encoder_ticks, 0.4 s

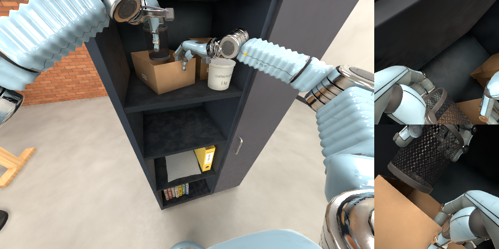R joints 72 69 -52 89 -100 32 -167, 677 -163 1405, 34 19 -92, 81 45 39, 0, tips 17 77 124, 24 94 126, 6 94 126, -11 92 122, -27 95 105. L joints 92 37 -48 91 37 -70 55, 645 -67 1520, 43 -13 -89, -86 26 -45, 83, tips 16 -37 128, 25 -136 128, 6 -137 127, -11 -132 122, -27 -134 107. Torso joints 612. Camera 95 -23 1579, 72 -20 -66, -27 -96 0
2865,2833,1453,3065,907,2418,148,0,17,77,124,24,94,126,6,94,126,-11,92,122,-27,95,105,3095,2468,1496,3081,2470,1248,2678,83,16,-37,128,25,-136,128,6,-137,127,-11,-132,122,-27,-134,107,612

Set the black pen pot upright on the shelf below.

2864,2834,1453,3068,904,2416,150,0,17,79,124,23,89,124,6,94,126,-11,92,122,-27,95,105,3085,2492,1500,3250,2479,1135,2760,68,16,-44,129,24,-128,128,6,-132,127,-11,-131,122,-27,-134,107,612
